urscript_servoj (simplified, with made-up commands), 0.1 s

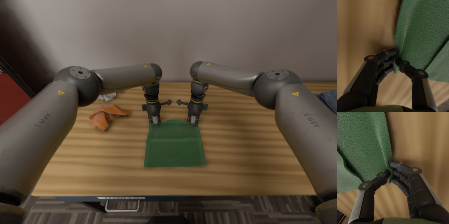R joints 86 10 -113 52 -72 15 146, 628 -131 800, -9 2 -100, 97 -21 -9, 3, tips 0 -13 146, 23 2 147, 0 7 148, -23 2 147. L joints 88 2 -119 50 -68 21 154, 627 73 799, -8 -2 -100, -97 -23 8, 3, tips 0 15 145, 23 -1 147, 0 -6 148, -23 -2 147. Torso joints 722. Base. Head 0 49. Camera 134 0 1446, 66 0 -75, 0 -100 0
right: servoj([1.5062, 0.1775, -1.9683, 0.9038, -1.2567, 0.2705, 2.5500])
right: rq_move(250)
right: set_thumb([0.000, -0.013, 0.146])
right: set_index([0.023, 0.002, 0.147])
right: set_middle([0.000, 0.007, 0.148])
right: set_ring([-0.023, 0.002, 0.147])
left: servoj([1.5349, 0.0417, -2.0762, 0.8675, -1.1803, 0.3645, 2.6927])
left: rq_move(248)
left: set_thumb([0.000, 0.015, 0.145])
left: set_index([0.023, -0.001, 0.147])
left: set_middle([0.000, -0.006, 0.148])
left: set_ring([-0.023, -0.002, 0.147])
set_torso([0.722])
set_base([0.000, 0.000, 0.0000])
set_head([0.0012, 0.8498])

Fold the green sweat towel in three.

right: servoj([1.5010, 0.1762, -1.9703, 0.9019, -1.2527, 0.2695, 2.5493])
right: rq_move(255)
right: set_thumb([0.000, 0.003, 0.139])
right: set_index([0.023, -0.004, 0.143])
right: set_middle([0.000, -0.002, 0.143])
right: set_ring([-0.023, -0.004, 0.143])
left: servoj([1.5286, 0.0394, -2.0790, 0.8636, -1.1793, 0.3666, 2.6918])
left: rq_move(255)
left: set_thumb([0.000, 0.000, 0.140])
left: set_index([0.023, 0.004, 0.144])
left: set_middle([0.000, 0.002, 0.144])
left: set_ring([-0.023, 0.003, 0.144])
set_base([0.000, 0.000, 0.0001])
set_head([0.0012, 0.8516])
